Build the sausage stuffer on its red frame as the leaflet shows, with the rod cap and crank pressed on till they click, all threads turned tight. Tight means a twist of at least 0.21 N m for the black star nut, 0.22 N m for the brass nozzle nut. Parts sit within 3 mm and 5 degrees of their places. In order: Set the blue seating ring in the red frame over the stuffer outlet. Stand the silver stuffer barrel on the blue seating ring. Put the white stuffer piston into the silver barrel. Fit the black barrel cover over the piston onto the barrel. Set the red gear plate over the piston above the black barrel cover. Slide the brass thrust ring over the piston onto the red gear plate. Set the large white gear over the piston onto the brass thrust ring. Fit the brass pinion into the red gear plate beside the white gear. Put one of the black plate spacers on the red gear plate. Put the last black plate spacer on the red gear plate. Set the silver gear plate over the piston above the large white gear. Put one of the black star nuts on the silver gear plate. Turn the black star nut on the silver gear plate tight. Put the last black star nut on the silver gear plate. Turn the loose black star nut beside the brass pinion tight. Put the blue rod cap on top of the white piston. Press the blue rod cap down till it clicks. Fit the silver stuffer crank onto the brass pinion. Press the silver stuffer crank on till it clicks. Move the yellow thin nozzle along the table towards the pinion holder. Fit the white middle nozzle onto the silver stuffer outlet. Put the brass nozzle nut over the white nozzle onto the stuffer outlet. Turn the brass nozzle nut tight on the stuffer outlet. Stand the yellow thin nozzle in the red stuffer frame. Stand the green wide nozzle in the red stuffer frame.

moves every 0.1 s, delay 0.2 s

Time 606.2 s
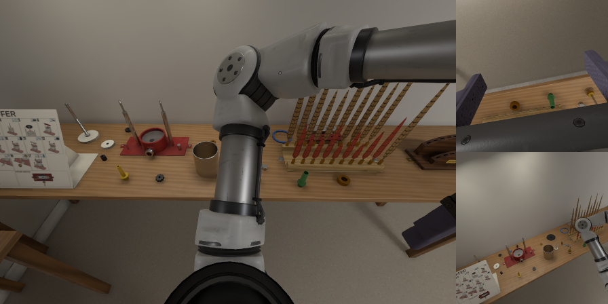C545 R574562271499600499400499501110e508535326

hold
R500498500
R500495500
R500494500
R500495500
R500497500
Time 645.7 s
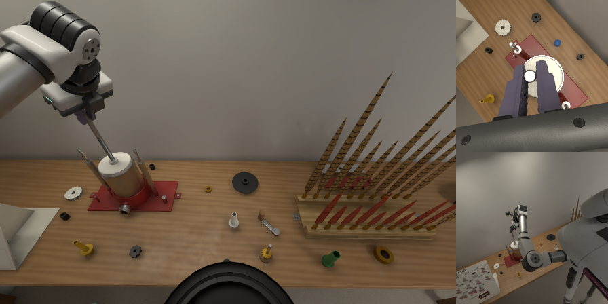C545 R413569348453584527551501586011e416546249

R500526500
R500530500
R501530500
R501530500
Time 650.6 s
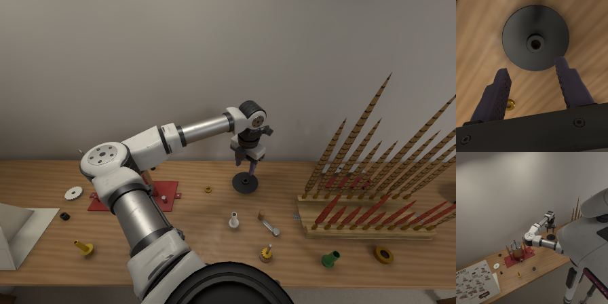C545 R518636361499600499572500430050e440578315

R501512500
R500505500
hold
hold
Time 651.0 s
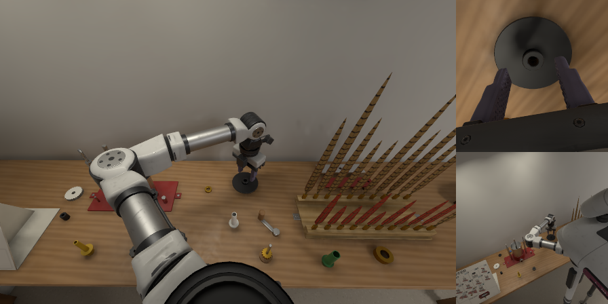C545 R519643361500600499570500429050e441581315

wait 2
R500506499
R499512498
R499517498
R499517499
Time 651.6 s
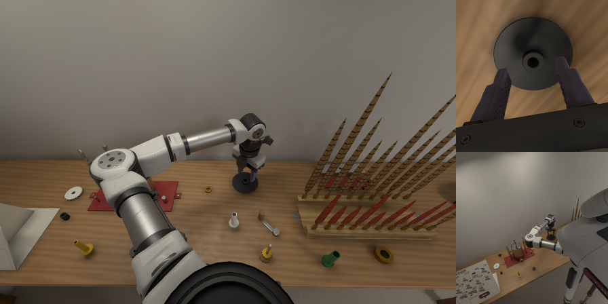C545 R519645361500600500570500429050e440582315

R499515499
R500510500
R500505500
hold
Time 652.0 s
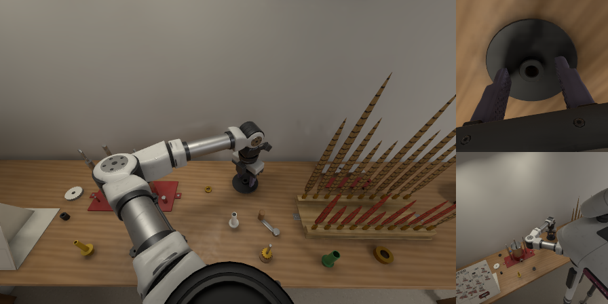C545 R518651360500600499570500429050e440585314

hold
R500500500500500499460
R500500500500500499460
R500500500500500500460
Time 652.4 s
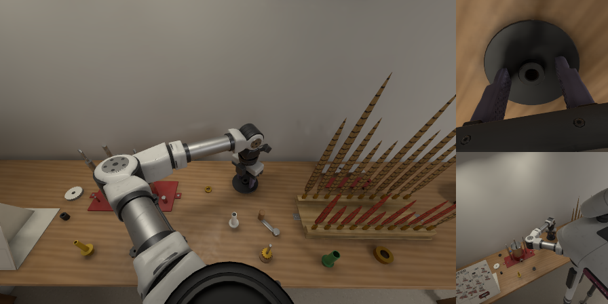C545 R518652361500600499570500429050e440585314

hold
hold
R500500500500500500461
hold
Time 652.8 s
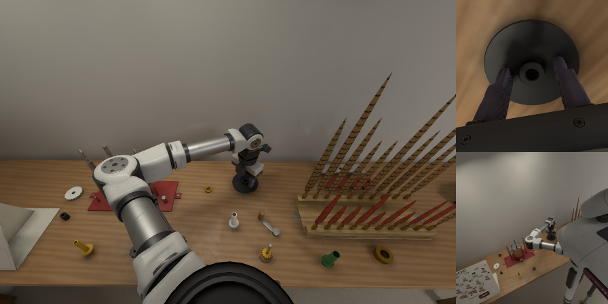C545 R518652361500600500570500429039e440585314

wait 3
R500493500
R500484500
R500470500e499488500
R499457500e499482500
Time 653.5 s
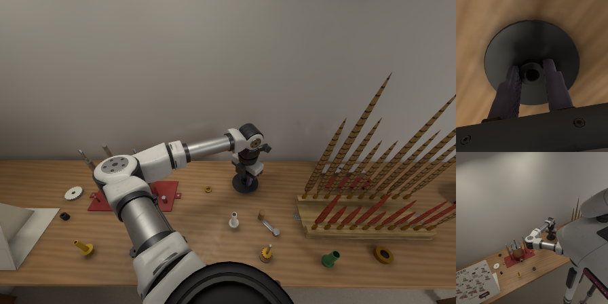C545 R518650360500600499570500429026e440584314

R496448500500502500500
R492444499500504500500
R483446499500507500500
R474451498500511500500
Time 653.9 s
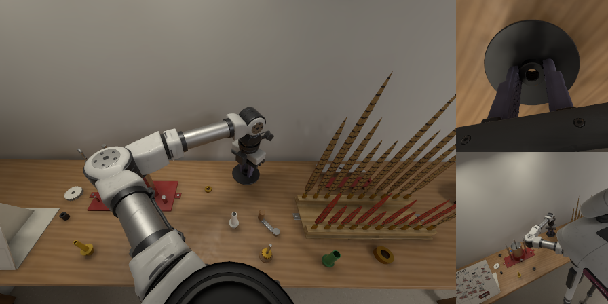C545 R517632360500600500569500428026e439574313

R463458497500516500500
R455465496500520501500e478481471
R449472496500522501500e477479466
R448476496500523501500e478484465
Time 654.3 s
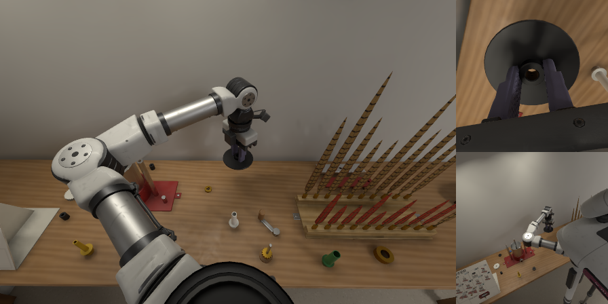C545 R508614360501600500558500418026e434567307

R447478495499523500500e481482464
R447478495499524500500e484480464
R446478495500524501500e487478464
R447478495500524501500e489485468
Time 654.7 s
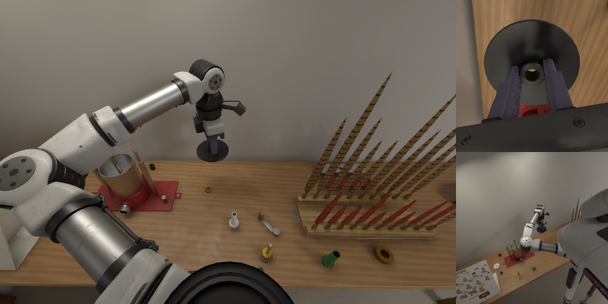C545 R486603358500600500528500404026e425560292

R447478496500523500500e491491472
R447478496500524500500e494487473
R447478495500524501500e496488476
R447477495500524501500e496494481
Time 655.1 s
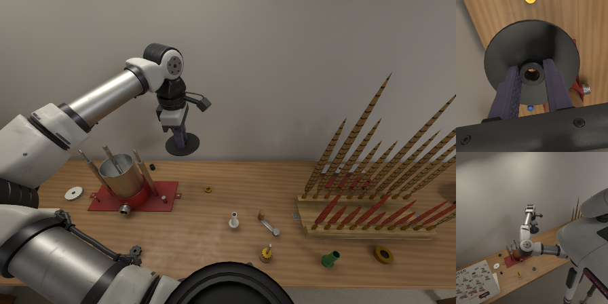C545 R461593356501600500491500400026e419552275

R447478496499523500500e497497486
R447478496499524500500e500488486
R447478495500524501500e501488488
R448479495500524501500e501493493
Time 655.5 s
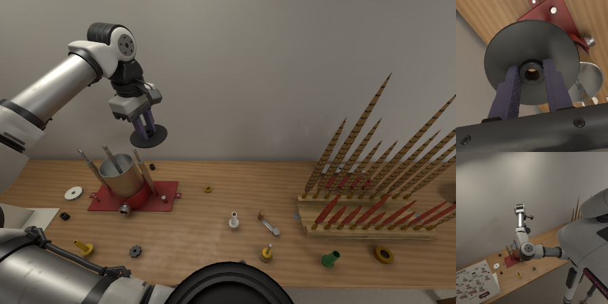C545 R439583354501600499458500409026e418549268

R450487496500522500500
R455496497500520500500
R468510497500515501500
R482520499500509501500e497505494
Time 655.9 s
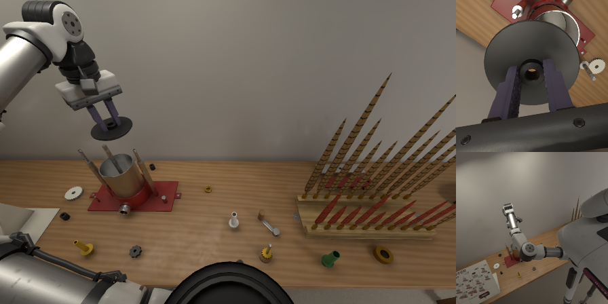C545 R420577353501600500433500425026e418548267

R493520500e499500494
R498513500500501500500e500497495
Re500498497
R500501500
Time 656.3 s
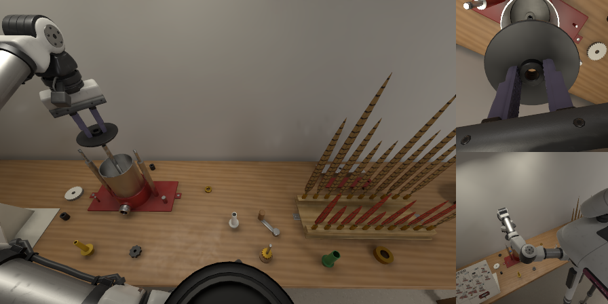C545 R410583352500600500423500436026e417550265

hold
hold
hold
R503500497
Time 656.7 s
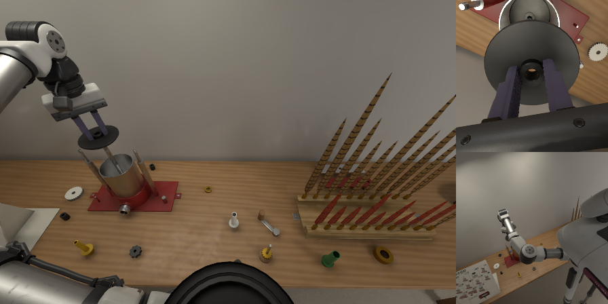C545 R410584352500600500423500436026e417549264

R506500493
R508501489
R508502489
R506504492
R503505497
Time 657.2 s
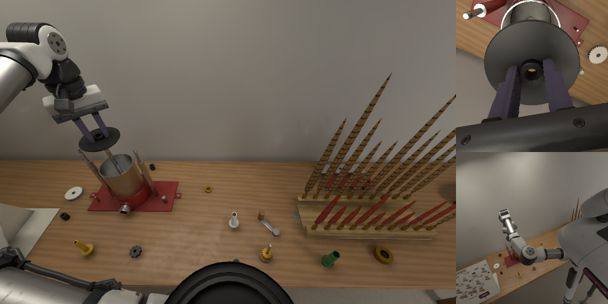C545 R412585349500600500423500436026e416550260

R501506499
R500505500
hold
hold
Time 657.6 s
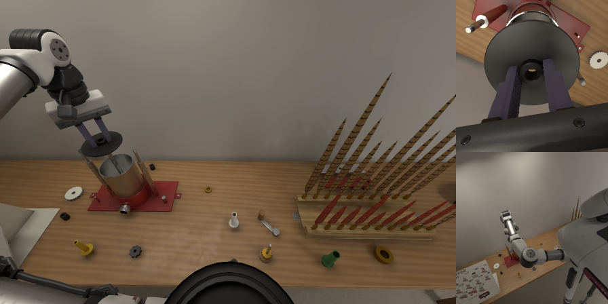C545 R414587347500600500423500436026e416551259

hold
R500505500
R500511500
R500520500
R500526500
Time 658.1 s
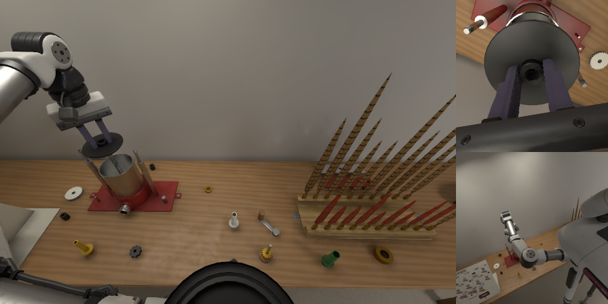C545 R414589347500600500423500436026e415552259

R500530500
R500530500
R500526500
R500521500
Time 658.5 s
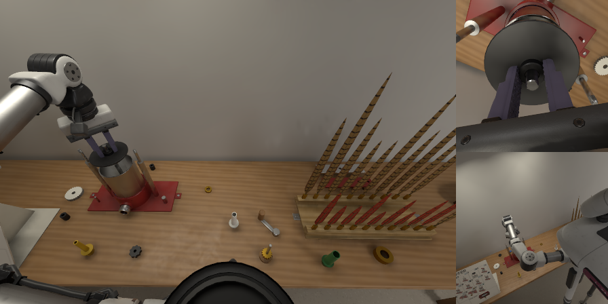C545 R414600347500600499423500436026e413558258

R500514500
R500509500
hold
hold
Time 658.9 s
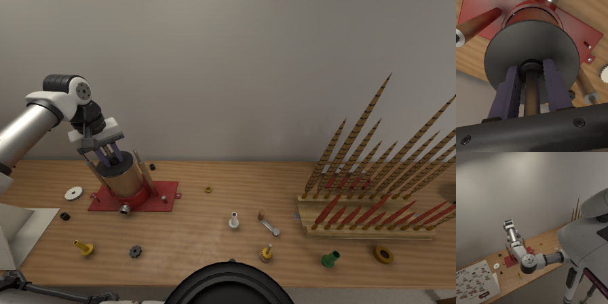C545 R414608347500600499423500436026e413561257

R500500500
hold
R501500500500500500513
hold
R500500500
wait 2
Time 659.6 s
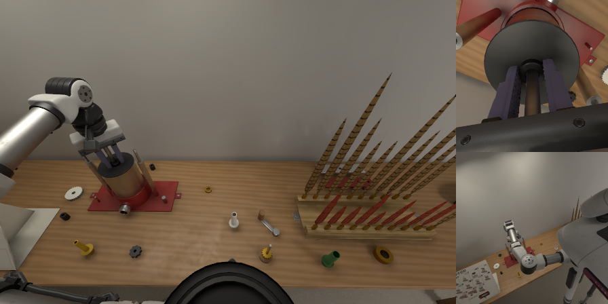C545 R414609347500600499423500436026e413561257

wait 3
R500494500
R501487499
R507484493
R515485485500500500519
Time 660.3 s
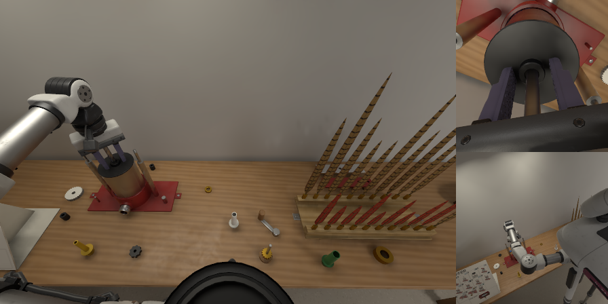C545 R414607347500600500423500436039e413560257

R526487476
R536490470500499500500
R546495472500497498500
R552499479500495496500e502494486
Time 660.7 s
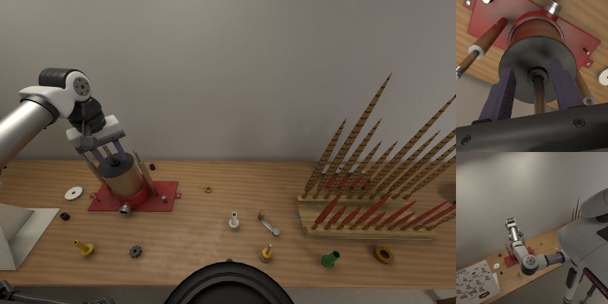C545 R422601340500600500423500436039e413557249

R555504491500493495500
R556509500499491494500
R557512508499490493500
R556513511499490492500
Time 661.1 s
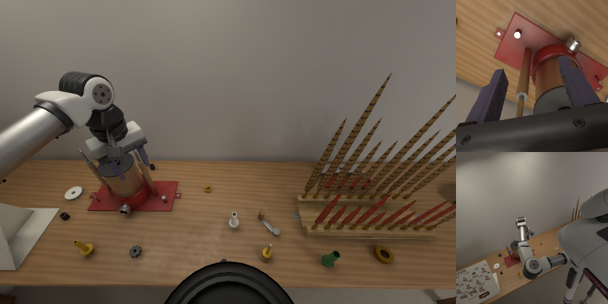C545 R440601333504600500427503431058e414555246

R556514513499490492500
R556514513499489493500
R556513513499489493500
R555513513498490492500e506501534
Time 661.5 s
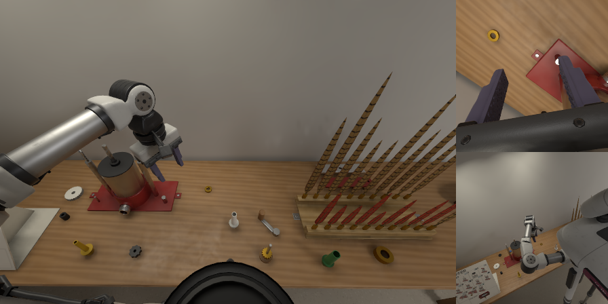C545 R463606337513599500439508421058e414556256

R555513513498490492500
R555513513498490493500
R555513513498490493500
R555513513498490493500
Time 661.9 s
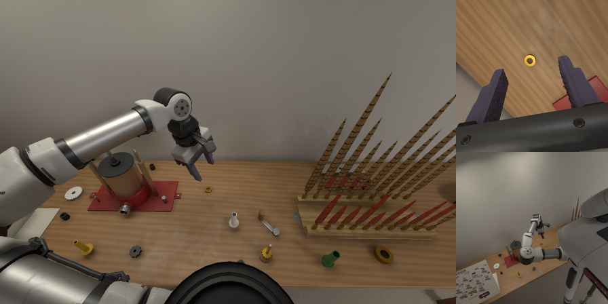C545 R490612343524597500454511412058e417557275

R555513513497490492500
R555513512497490492500
R555513513497490492500
R555513513497490493500
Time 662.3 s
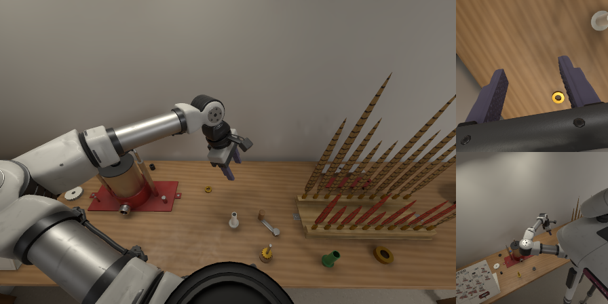C545 R510617347532595500467511406058e422559287

R555513513496490493500
R555513513496491493500
R555512513496491493500
R554512513496491493500
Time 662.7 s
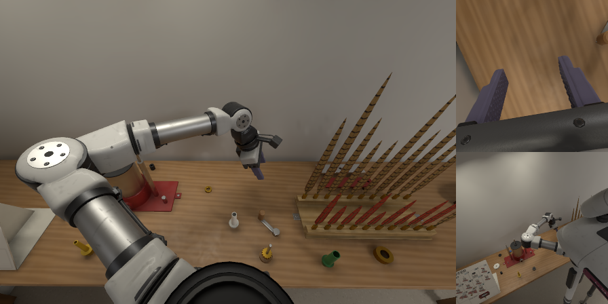C545 R536623353543590500484508402058e435563307

R554512512496491493500
R555513510497493494500
R555512508498494495500
R555511507498496497500
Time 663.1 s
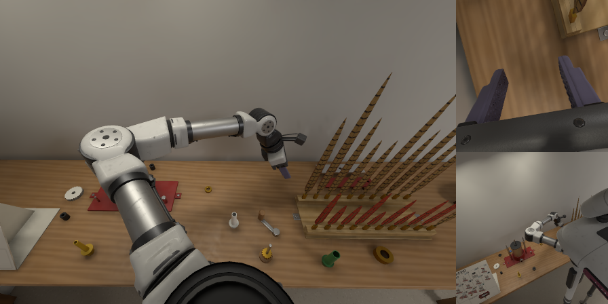C545 R559629357551586500496502400058e449568321

R555511505499497498500
R556511503
R555511501
R555511500500500500500
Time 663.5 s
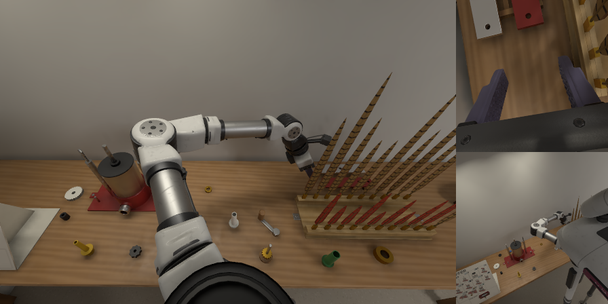C545 R579633360554584500502500400058e462570329

R554511500
R552511500
R543511500
R532511500
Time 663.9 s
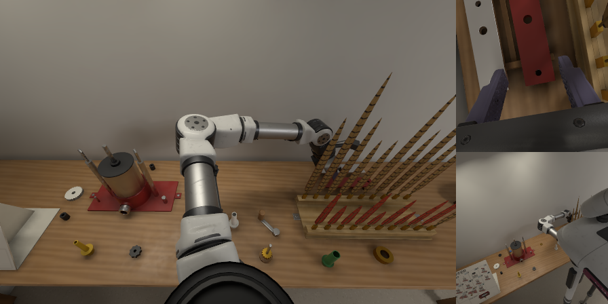C545 R605638359554584500502499400058e489573337

R518510501
R507509501
hold
hold
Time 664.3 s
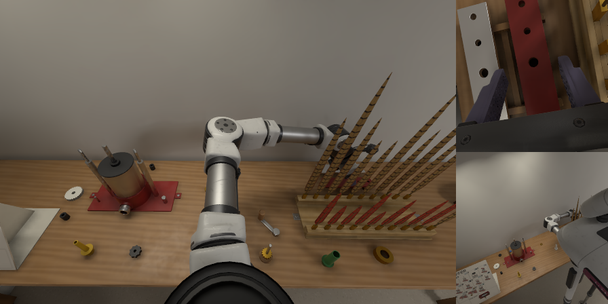C545 R617643359554584501502500400058e498576338

hold
R500500500
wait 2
R502505500
R505510499
R508515499
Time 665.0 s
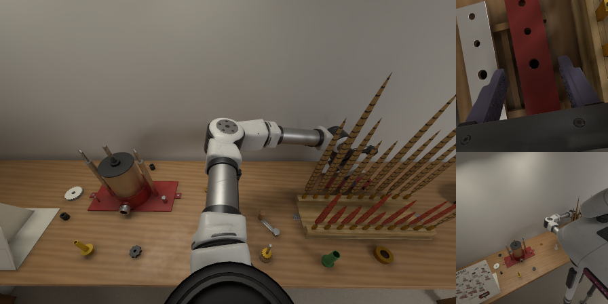C545 R617644359554584501502500400058e498577338

R509515499
R507512500
R505508500
R503504500
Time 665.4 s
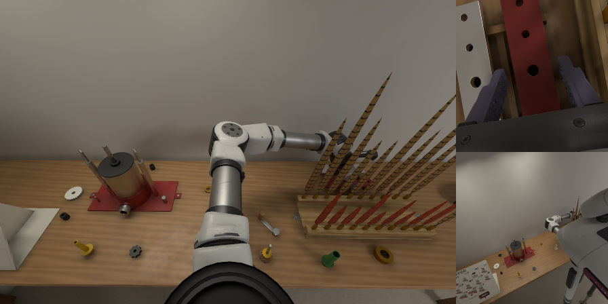C545 R620649359554584501502500400058e502580338

R501502500
hold
R500500500500499500460
R500500500500499500460
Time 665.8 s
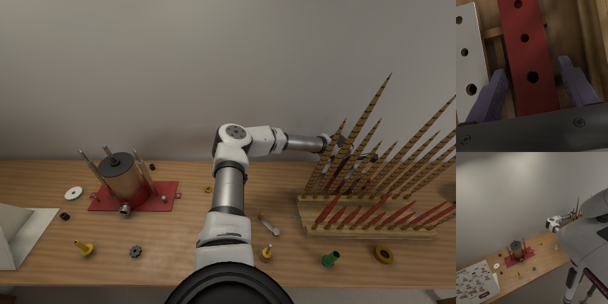C545 R621651359554584501502500400058e503581338

R500500500500500500460
hold
R500500500500500500460
R500500500500500500490
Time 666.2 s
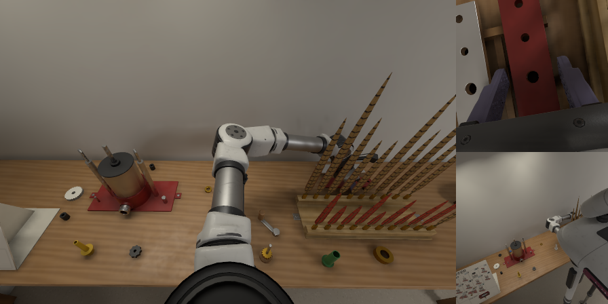C545 R621651359554584501503500400048e503581338

R500500500500500500490
R500500500500500500490
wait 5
R500493500
R500485500
R500471500
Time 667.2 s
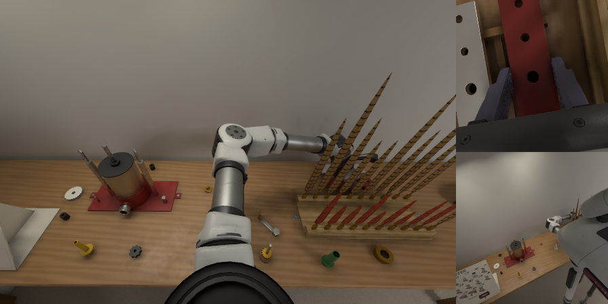C545 R621651359554584501502500400044e503581338

R499460500
R499450501e496473499
R499446500e497471498
R500444500e499471497
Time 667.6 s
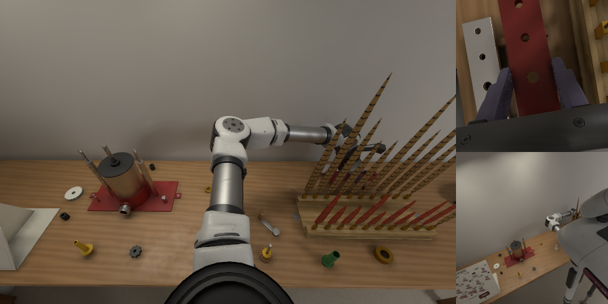C545 R621635359554584501503500400044e501572338

R500444500
R500444500
R500444500
R499445501
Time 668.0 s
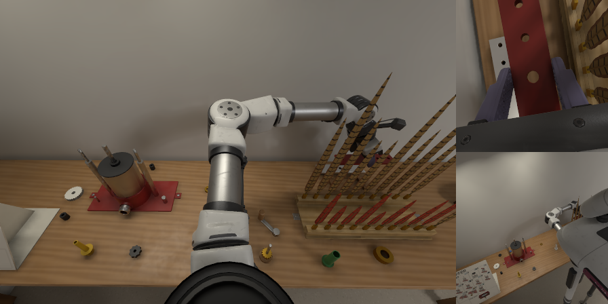C545 R621615359554584501503500400044e500563337

R495447501
R483454500
R469463500
R456476500
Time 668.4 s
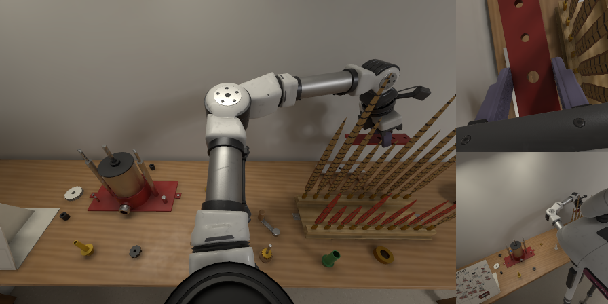C545 R619592359554584501503500400044e500553334

R449485501
R445489501
R445489501
R446489500
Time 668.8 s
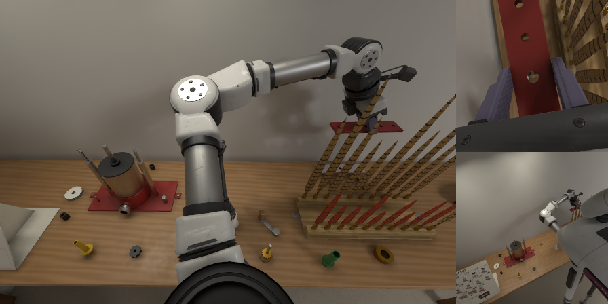C545 R598582359554584501503500400044e480548330

R449490500
R457492500
R467494500
R479496500
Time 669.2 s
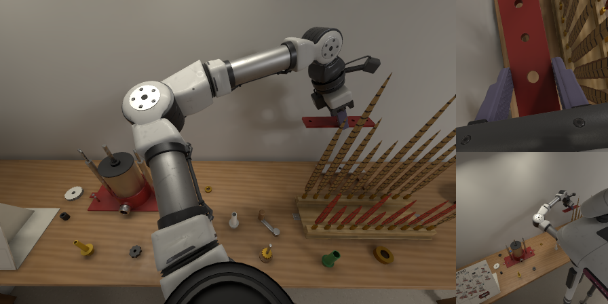C545 R579578360554584501503500400044e466549326

R487498501
hold
hold
R500500500
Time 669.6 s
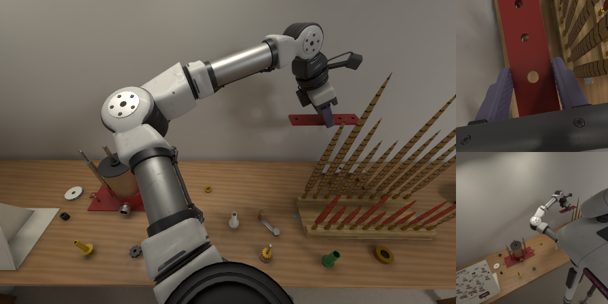C545 R571577360554584501503499400044e458550322

hold
B499500501
B498501507
B495502520
B491503535
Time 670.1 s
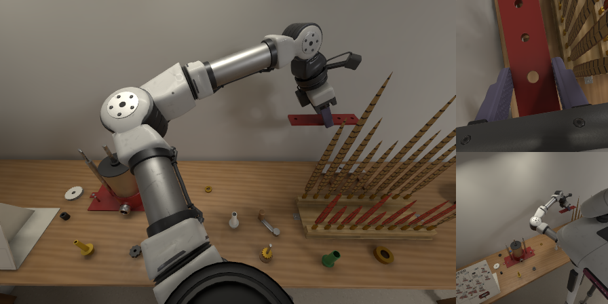C545 R571577360554584501503499400044e458550322

B486504548
B483504559
B481505567
B480505572
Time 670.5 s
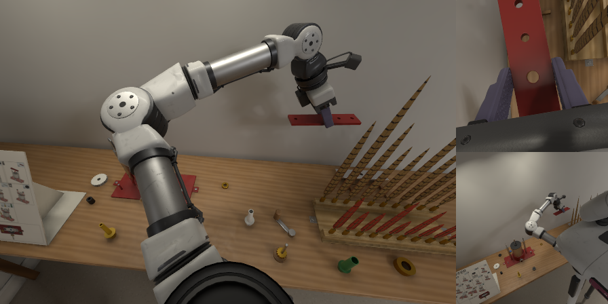C545 R571577360554584501503499400044e458550322

B479505574
B479505573
B481504568
B483504561
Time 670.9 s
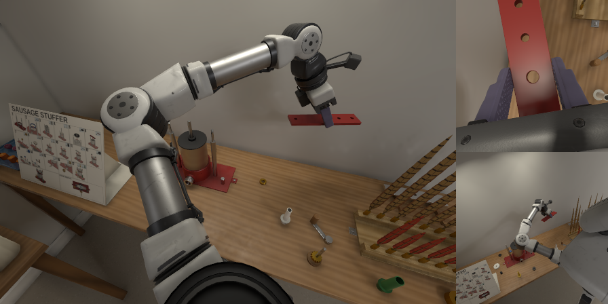C545 R571577360554584501503499400044e463550324

B486503551
B490503538
B494502523
hold
